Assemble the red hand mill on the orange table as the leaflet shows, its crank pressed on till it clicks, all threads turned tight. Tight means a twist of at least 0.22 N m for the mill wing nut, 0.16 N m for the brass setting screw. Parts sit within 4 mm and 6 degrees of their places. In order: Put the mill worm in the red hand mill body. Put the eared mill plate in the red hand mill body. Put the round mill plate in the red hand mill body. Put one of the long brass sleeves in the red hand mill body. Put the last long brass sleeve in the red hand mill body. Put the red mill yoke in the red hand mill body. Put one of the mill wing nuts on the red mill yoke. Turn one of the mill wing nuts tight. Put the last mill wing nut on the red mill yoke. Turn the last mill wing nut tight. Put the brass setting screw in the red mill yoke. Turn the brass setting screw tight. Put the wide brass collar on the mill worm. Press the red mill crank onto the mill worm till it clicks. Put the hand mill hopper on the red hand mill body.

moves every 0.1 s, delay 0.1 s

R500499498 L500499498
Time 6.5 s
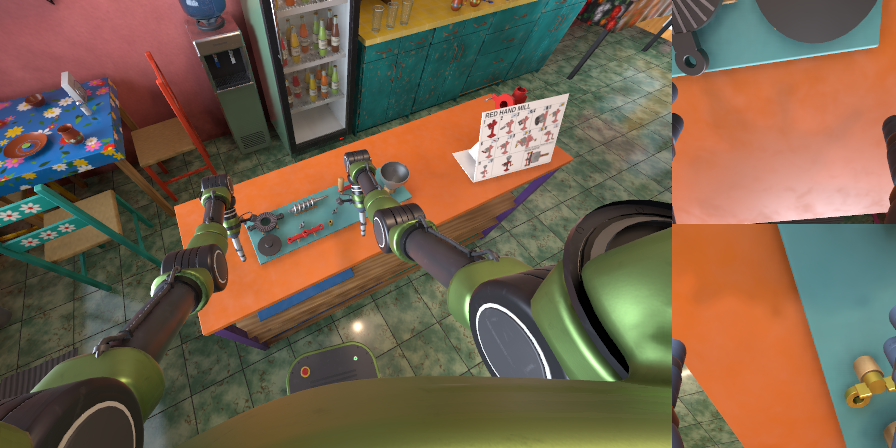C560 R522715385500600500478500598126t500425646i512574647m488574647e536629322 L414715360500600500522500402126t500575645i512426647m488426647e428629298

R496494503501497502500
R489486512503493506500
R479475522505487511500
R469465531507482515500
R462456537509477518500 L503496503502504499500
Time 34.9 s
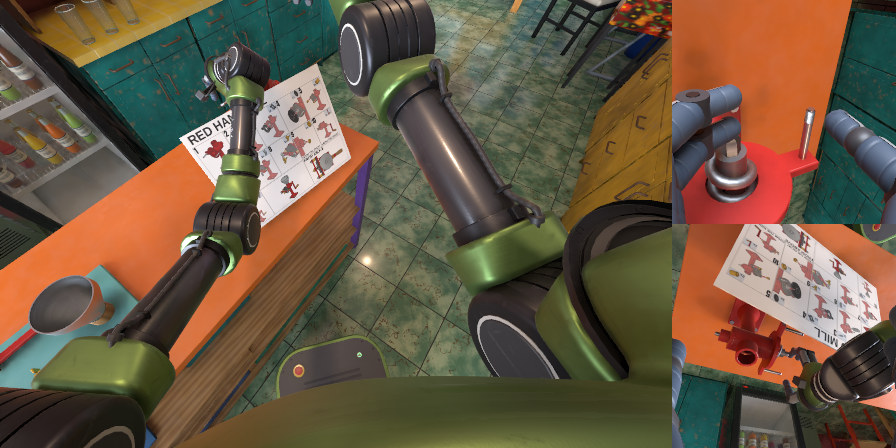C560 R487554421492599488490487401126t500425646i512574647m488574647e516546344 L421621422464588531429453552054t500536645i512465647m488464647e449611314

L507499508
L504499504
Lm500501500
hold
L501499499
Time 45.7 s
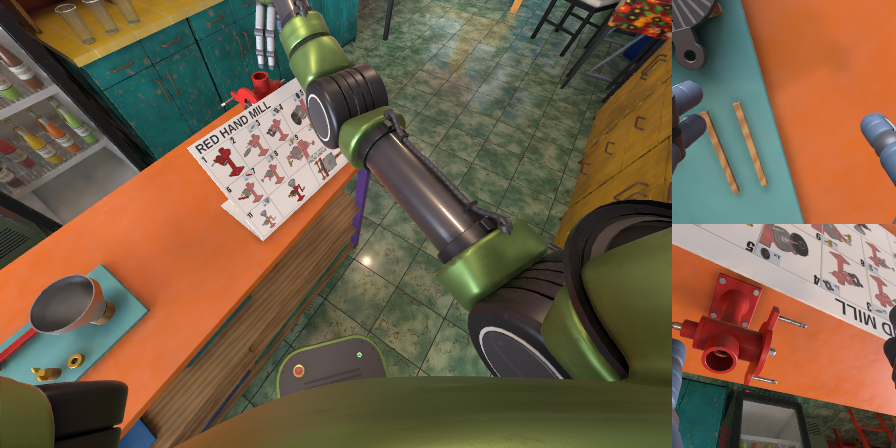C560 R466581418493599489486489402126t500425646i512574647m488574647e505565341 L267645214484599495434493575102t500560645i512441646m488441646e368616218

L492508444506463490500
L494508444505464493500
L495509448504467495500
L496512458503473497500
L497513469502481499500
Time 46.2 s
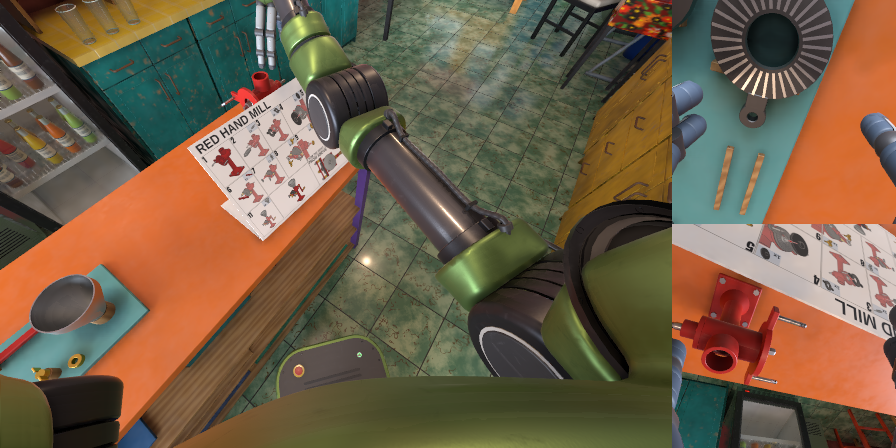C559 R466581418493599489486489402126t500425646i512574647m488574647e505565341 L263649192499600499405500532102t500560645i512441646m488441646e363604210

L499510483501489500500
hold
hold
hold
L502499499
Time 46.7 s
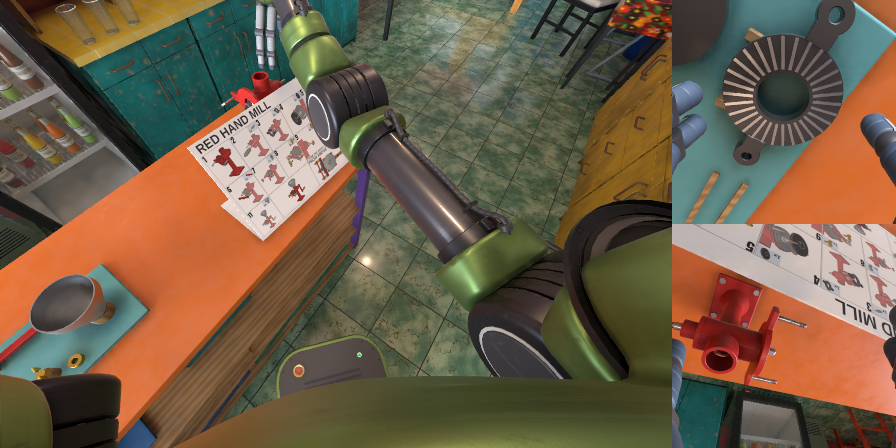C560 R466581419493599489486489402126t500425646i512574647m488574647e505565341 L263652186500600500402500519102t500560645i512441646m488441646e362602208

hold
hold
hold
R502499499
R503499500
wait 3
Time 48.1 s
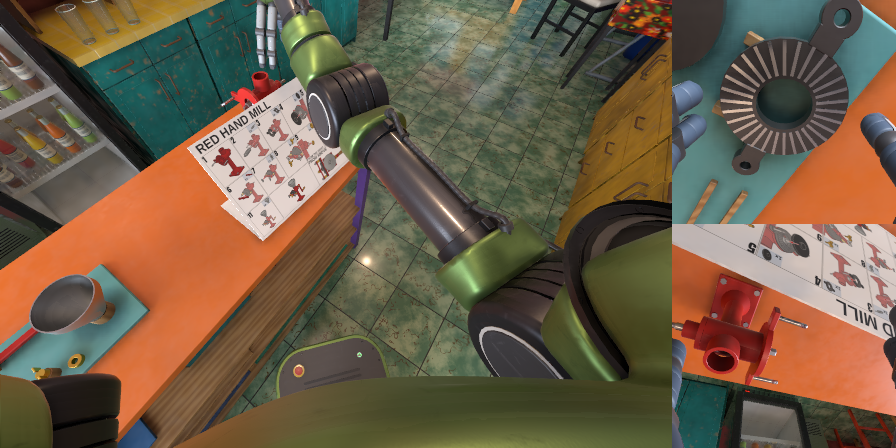C560 R466581419493599489486489402126t500425646i512574647m488574647e505565341 L263656185500600500402500519102t500560645i512441646m488441646e363602208

L501509499
L502505500
hold
hold
hold
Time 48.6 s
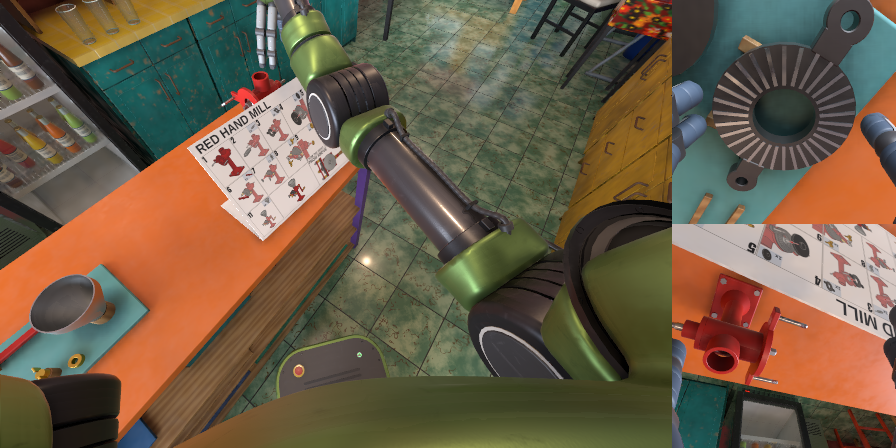C560 R466581419493599489486489402126t500425646i512574647m488574647e505565341 L263659185500600500402500519102t500560645i512441646m488441646e363603208

Lt500495500i500505500m500505500
hold
Lt500494500i500505500m500506500
Lt500494500i500506500m500506500
Lt500494500i500506500m500506500
Lt500499500i500506500m500506500
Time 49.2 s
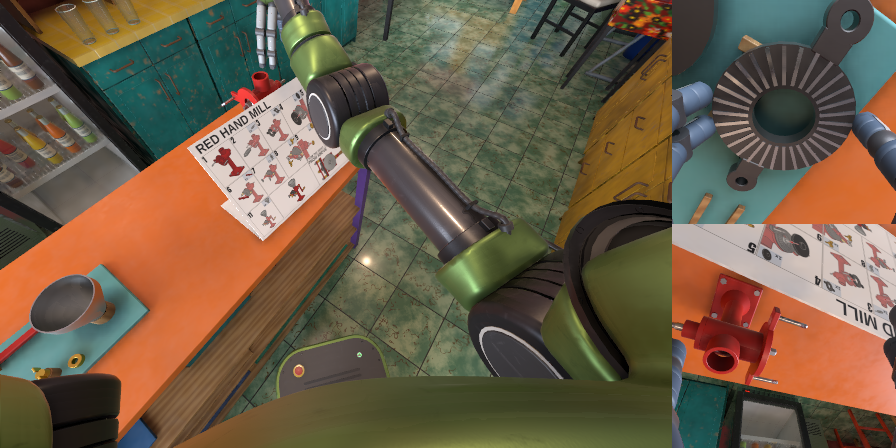C560 R466581419493599489486489402126t500425646i512574647m488574647e505565341 L263659185500600500402500519086t500553645i512450646m488450646e363603208

Lt500499500i500501500m500501500
Lt500478499i500515500m500516500
Lt500458492i500531497m500531497
Lt500445482i500543491m500543491
Lt500447483i500544491m500544491
Lt500447482i500546490m500546490
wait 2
L501490506500501500500
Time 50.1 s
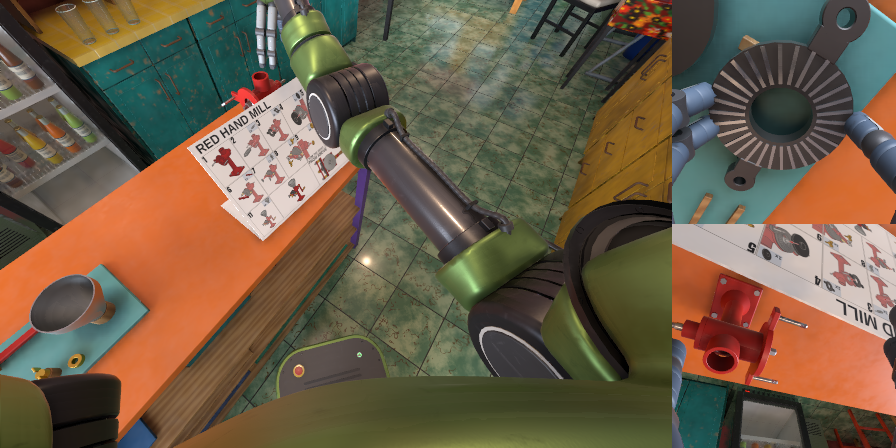C559 R466581419493599489486489402126t500425646i512574647m488574647e505565341 L263659185500600500402500519081t500548645i512450646m488450646e363602208

L501483515501502499500
L499480535503505498500
L499483554505508496500
L499489571507511495500
L501492578507512495500
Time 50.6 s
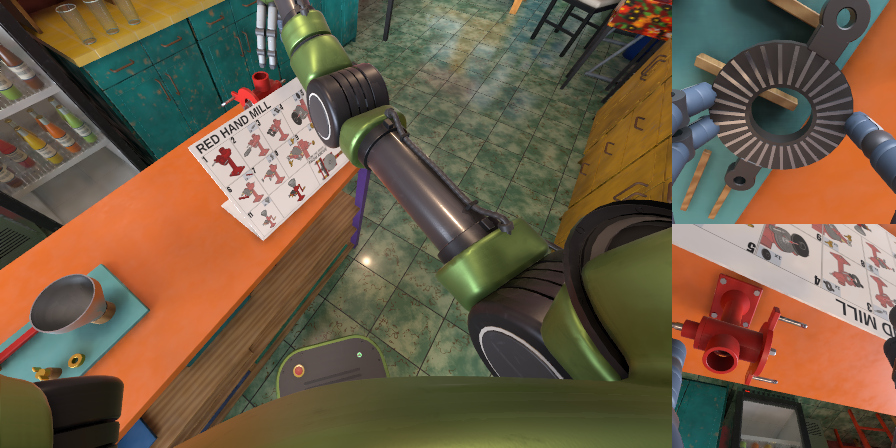C559 R466581419493599489486489402126t500425646i512574647m488574647e505565341 L262654202505600505404503527081t500548645i512450646m488450646e361602214

L503494581507512495500
L506494581507513495500
L508494581507513495500
R502499498 L511493581507513495500
L513493581507513495500
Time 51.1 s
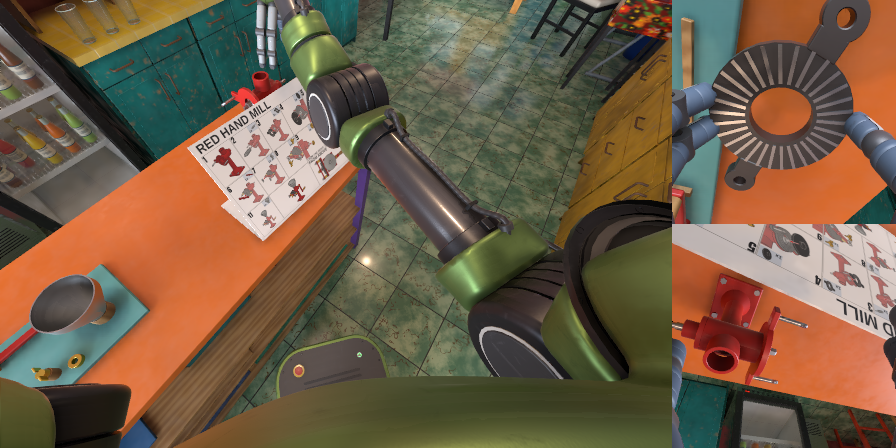C560 R466581419493599489486489402126t500425646i512574647m488574647e506565341 L265653237514598513411507545081t500548645i512450646m488450646e359603228

L515492581507513495500
L518492580507513495500
L520491579507513495500
L523491578507513495500
L525490578507513496500
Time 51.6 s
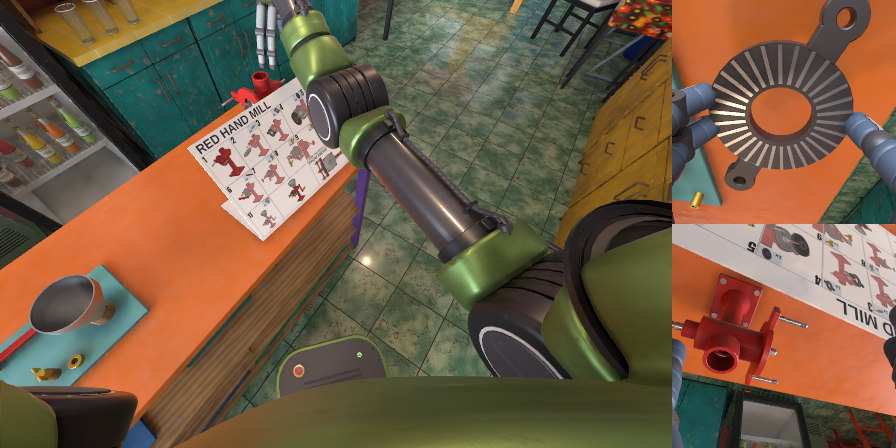C560 R466581419493599489486489402126t500425646i512574647m488574647e506565341 L272650271524595518422508562081t500548645i512450646m488450646e359601242

L528489577507513496500
L531488576506514496500
L533488575506514497500
L535487574507514497500
L537487572507513497500
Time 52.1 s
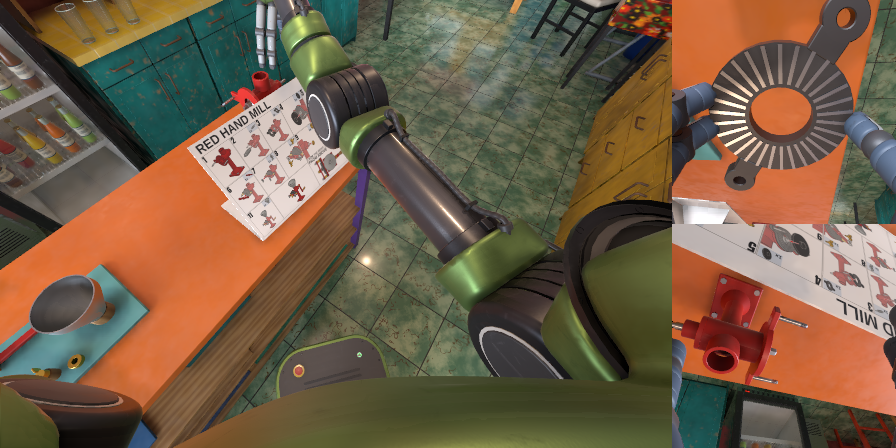C560 R466581418493599489486489402126t500425646i512574647m488574647e505565340 L285647304533592521437506577081t500548645i512450646m488450646e361601256

L539486571507513497500
L541485570507513497500
L544485569508514497500
L546484567508514497500
L548483566508514498500
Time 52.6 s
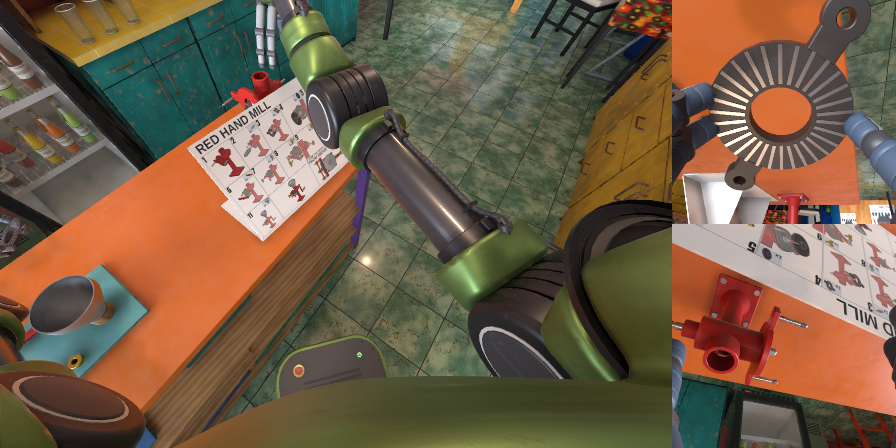C560 R466581418493599489486489402126t500425646i512574647m488574647e505565340 L302642334542588522454500589081t500548645i512450646m488450646e366601270

L550482564509513498500
L551482563509513498500
L553482561509513498500
L555481560510513498500
L557480558511513499500
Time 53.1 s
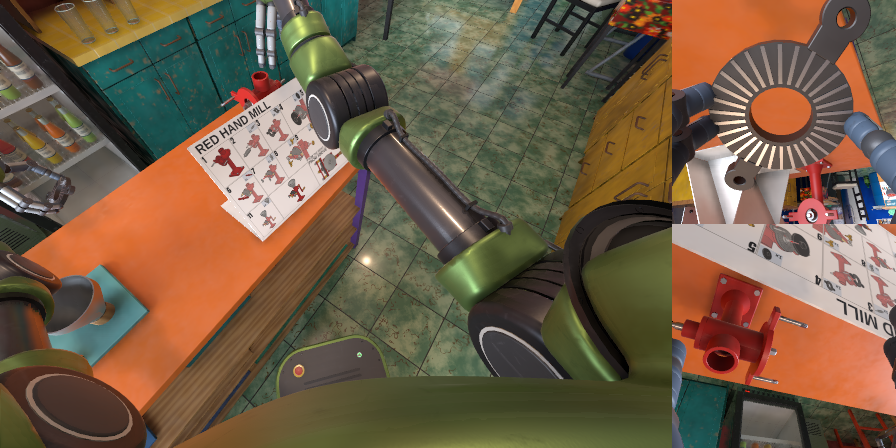C560 R466581418493599489486489402126t500425646i512574647m488574647e505565340 L324635361549584524472489595081t500548645i512450646m488450646e373601282

L558479556511513499500
L560479553512513498500
L561478552512512498500
L563478549513512498500
L564477548514512498500
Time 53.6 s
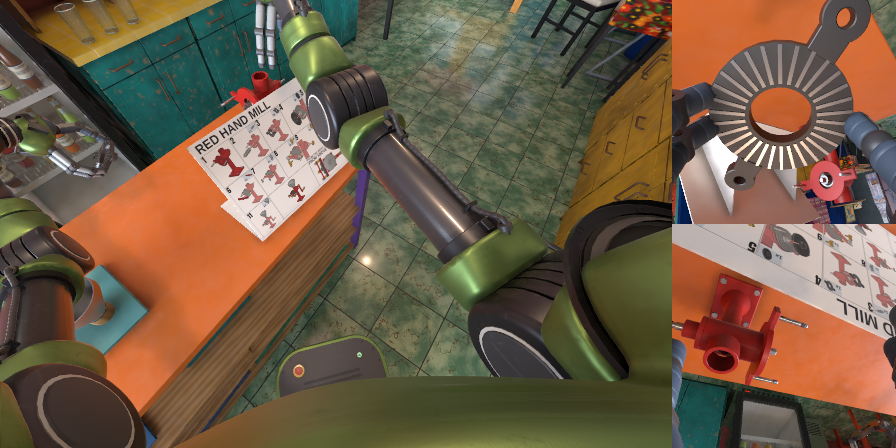C560 R466581418493599489486489402126t500425646i512574647m488574647e505565340 L349627385556578528489473596081t500548645i512450646m488450646e382602293

L565476546515511498500
L566475544516511498500
L568474541517510497500
L569473538519510497500
L570473536521509496500
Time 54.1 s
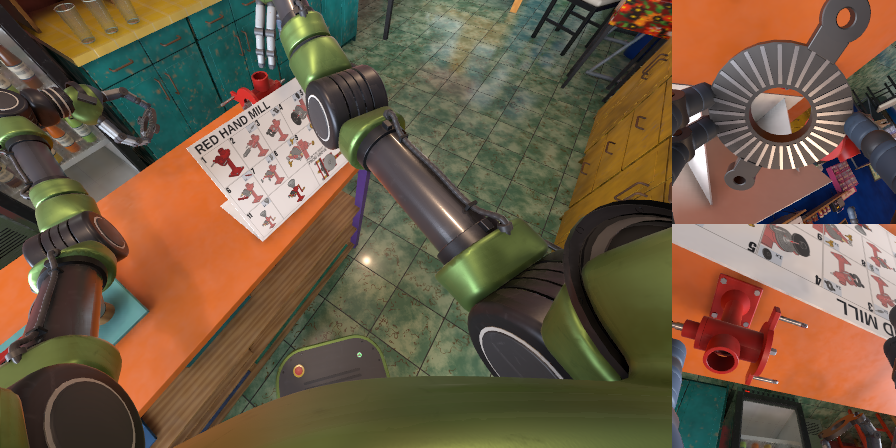C560 R466581418493599489486489402126t500425646i512574647m488574647e505565340 L377617404563569536503452587081t500548645i512450646m488450646e393604300

L570473533522508495500
L571472530524506493500
L572473527527504492500
L571478520531501489500
L566486512533497487500
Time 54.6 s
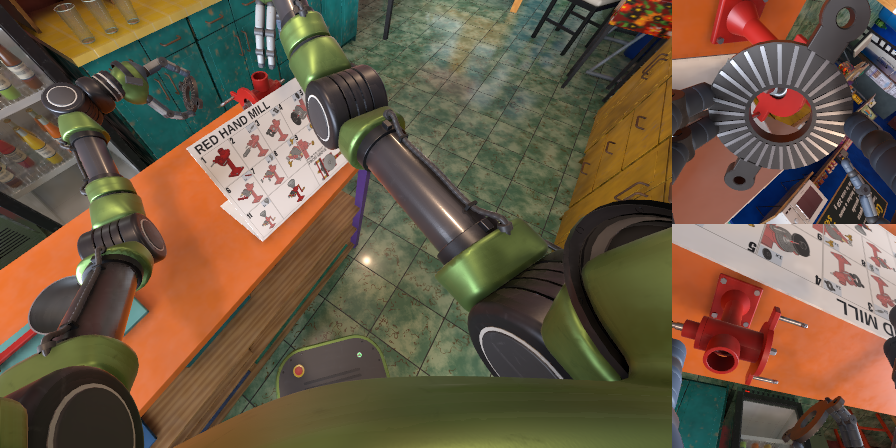C560 R465581418493599489486488402126t500425646i512574647m488574647e505565340 L407606418572546552504423563081t500548645i512450646m488450646e406614303

L553506498532490483500
L538526486528484481500
L523547478520481481500
L514555476512482484500
L511548486506487489500
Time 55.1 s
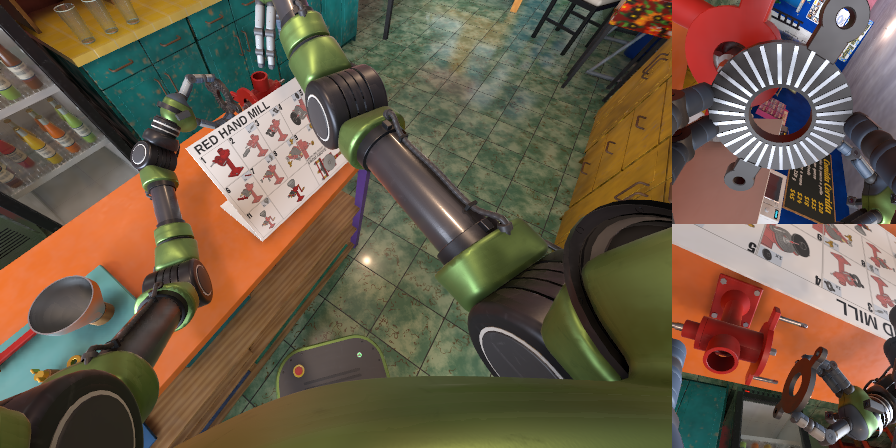C560 R465581418493599489486488402126t500425646i512574647m488574647e504565340 L422617414565505576473408529081t500548645i512450646m488450646e423638286

L513533497503492493500
L510516503
L507506503
hold
hold
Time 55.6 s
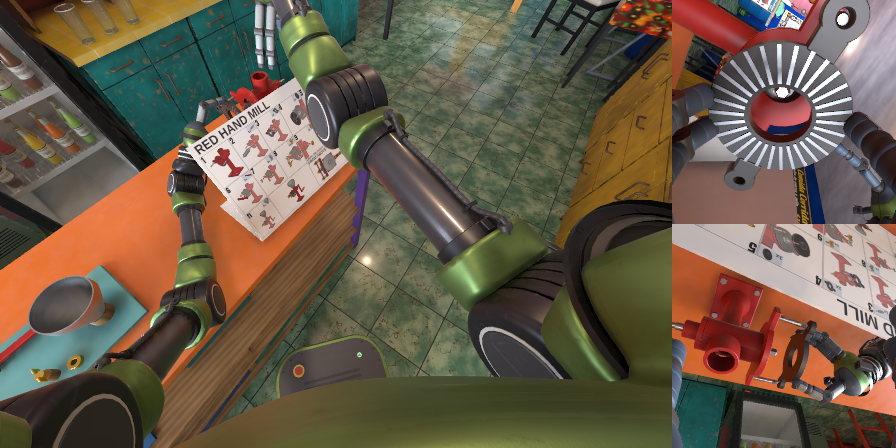C560 R465581418493599489486488402126t500425646i512574647m488574647e504565340 L425626414559500581466409525081t500548645i512450646m488450646e426641282

hold
hold
hold
L501497499499500501500
L502496499
L503495500
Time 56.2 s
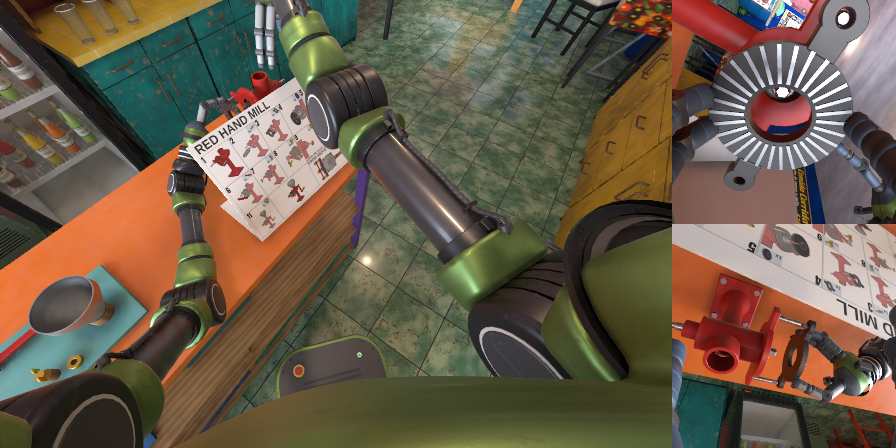C560 R465581418493599489486488402126t500425646i512574647m488574647e504565340 L425626414559501581466409525081t500548645i512450646m488450646e426641282

L504496502500500501500
L504497504
L504498504
hold
hold
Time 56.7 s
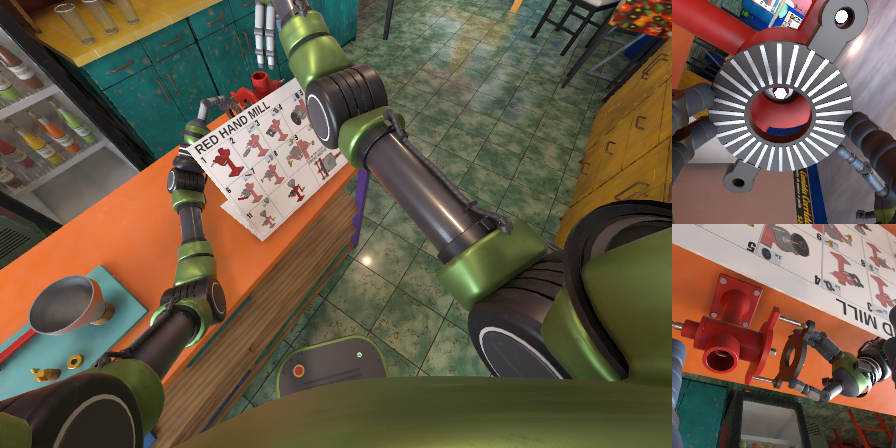C560 R465581418493599489486489402126t500425646i512574647m488574647e505565340 L426625416559501580467409526081t500548644i512450646m488450646e427640284

L502498499
hold
hold
hold
L505498504
L509497510
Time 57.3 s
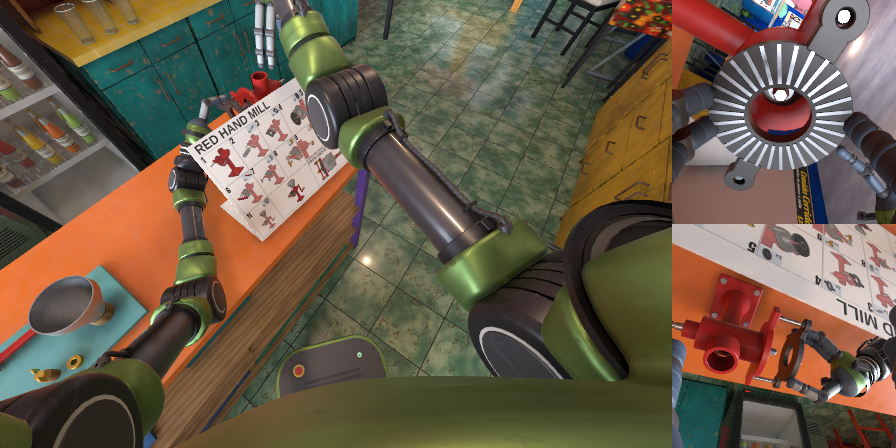C560 R465581418493599489486489402126t500425646i512574647m488574647e504565340 L427625416559501581467409526081t500548644i512450646m488450646e427640284

L513497514
L513497515
L514498515
L513498515
L511497512
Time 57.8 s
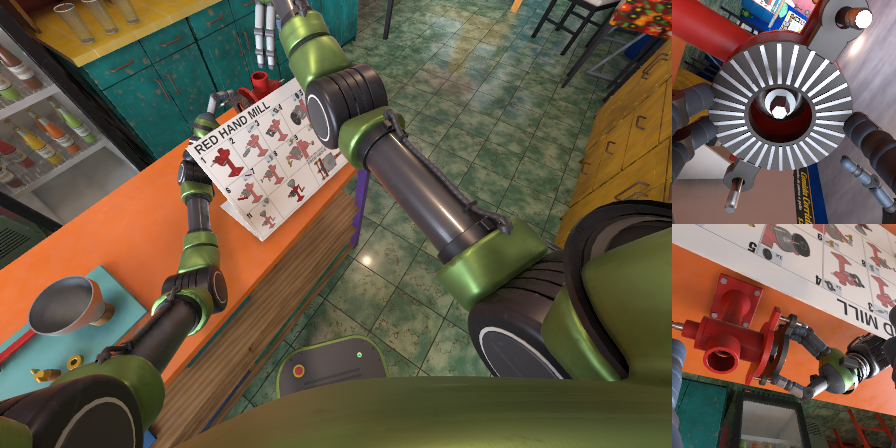C560 R465581418493599489486489402126t500425646i512574647m488574647e504565340 L432625423559501580467409526081t500548644i512450646m488450646e428636290

L508497508
hold
L503497501
hold
hold
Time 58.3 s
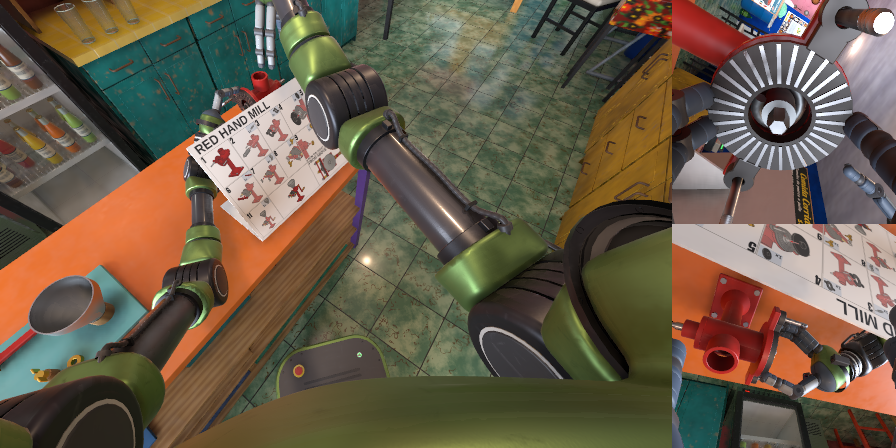C560 R465581418493599489486489402126t500425646i512574647m488574647e505565340 L433625425559501581467409526081t500547644i512449646m488450646e428635292

hold
L502498499t500459491i500537495m500536495
Lt500486499i500513500m500513500
Lt500501500i500499500m500499500
Lt500502500i500498500m500498500
Lt500503500i500498500m500498500
Lt500504500i500498500m500498500
Lt500513500i500490500m500489500
Lt500513500i500488500
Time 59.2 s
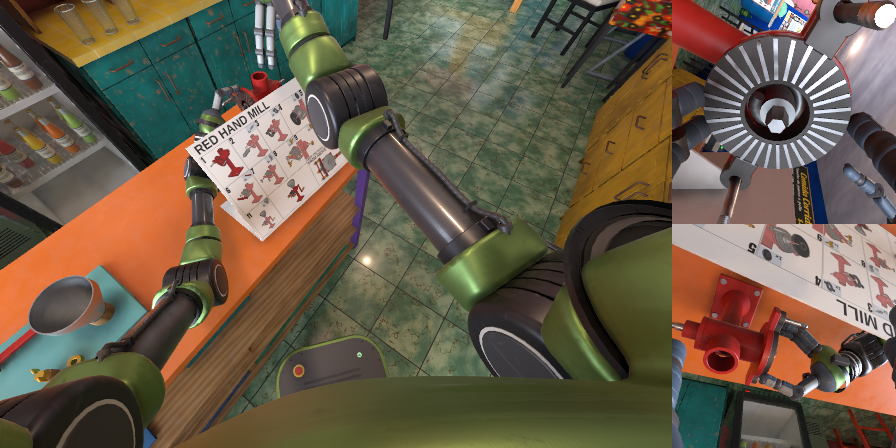C560 R465581418493599489486489402126t500425646i512574647m488574647e504565340 L433625426559501580467409526091t500552644i512444646m488445646e428634292

Lt500509500i500493500m500494500
Lt500503500i500501500m500501500
Lt500501501m500502500
L501499499
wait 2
L492501494499500502500i500501500m500501500
L480504491497500505500t500493501i500506501m500506501
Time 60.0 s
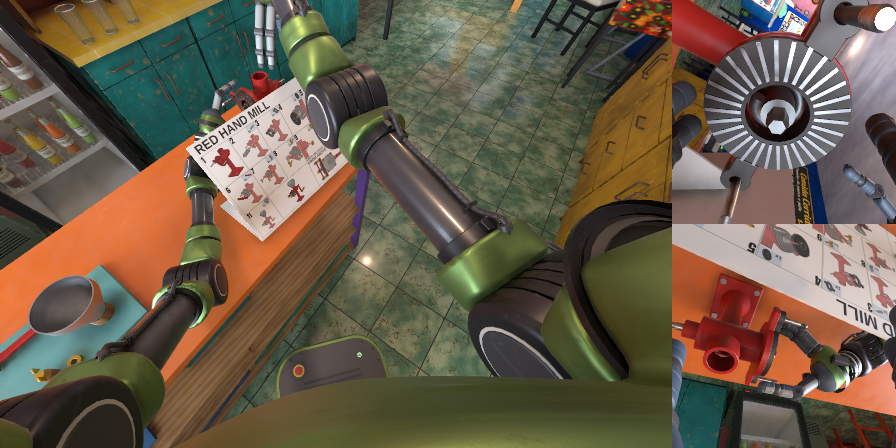C560 R465581418493599489486489402126t500425646i512574647m488574647e504565340 L433625426559501581467409526109t500563646i512437646m488438646e428635292

L464510500494499512500t500498500i500502500m500502500
L451515513492498520500t500491501i500507501m500508501
L438516520491498529500t500502500i500499500m500499500
L430515518491498535500
L425510509492499538500t500504499
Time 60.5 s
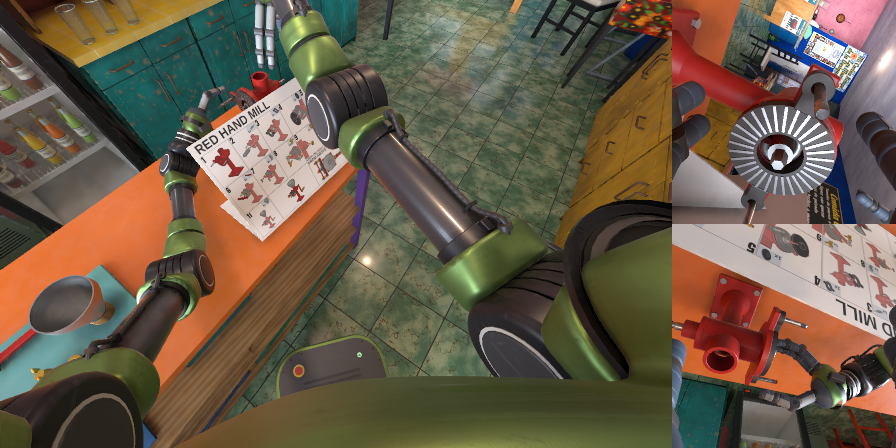C560 R465581418493599489486489402126t500425646i512574647m488574647e504565340 L415631429554523581490406534099t500558646i512442647m488443647e416624299

L423506499494501539500
L422502489496502539500
L422499481497503539500m500499500
L424497475497504538500
L425496470498505537500
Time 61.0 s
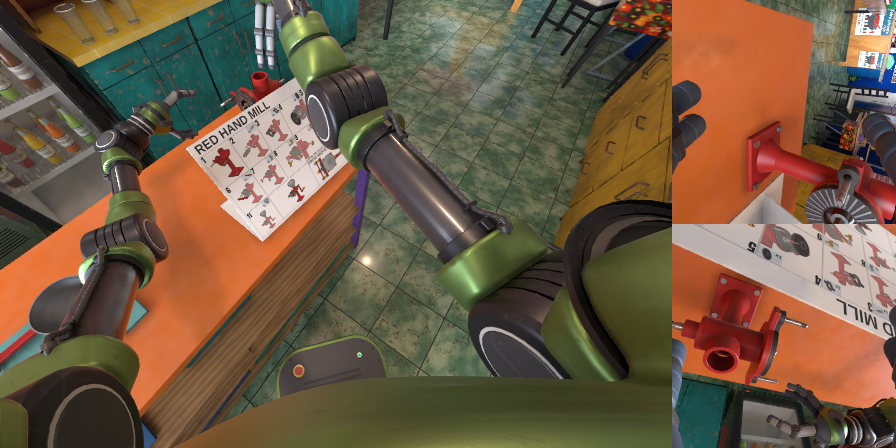C560 R465581418493599489486489402126t500425646i512574647m488574647e505565340 L381635428533554578542418539104t500561645i512440647m488440647e399607304

L427494466498506536500
L429494462499507535500
L431493459499508534500
L432493456499509533500
L434492453499509532500
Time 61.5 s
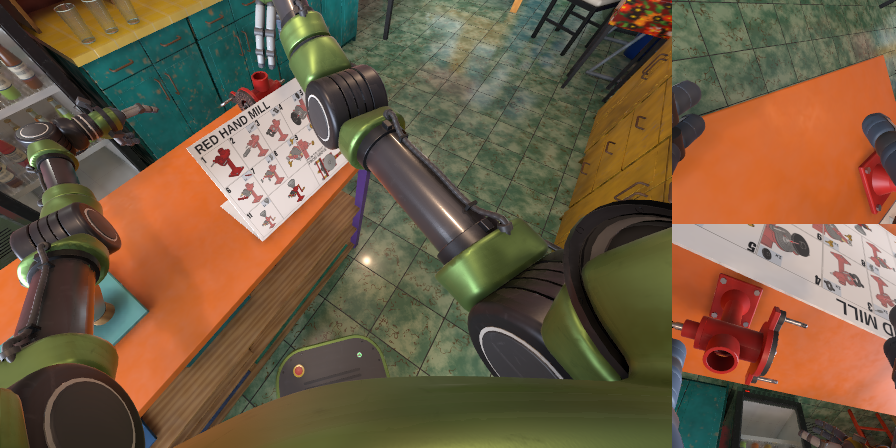C560 R465581418493599489486489402126t500425646i512574647m488574647e505565340 L348634414508565575581452533104t500561645i512440647m488440647e385596299

L436491450499509531500
L438492447498510530500
L439491445497510529500
L441492443497511528500
L444493441497511527500
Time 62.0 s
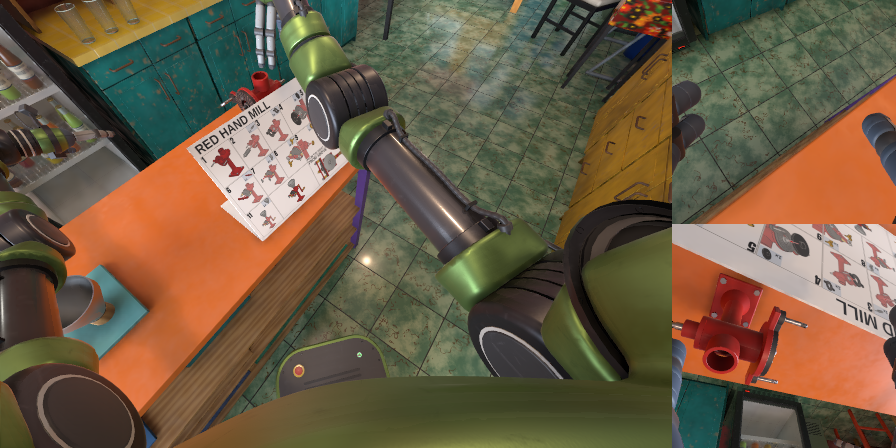C560 R466581418493599489486489402126t500425646i512574647m488574647e505565340 L320631393489566575598493520104t500561645i512440647m488440647e374591290

L447493438496511526500
L449494436495512525500
L451495434495512524500
L454495432494512523500
L457497429493512522500
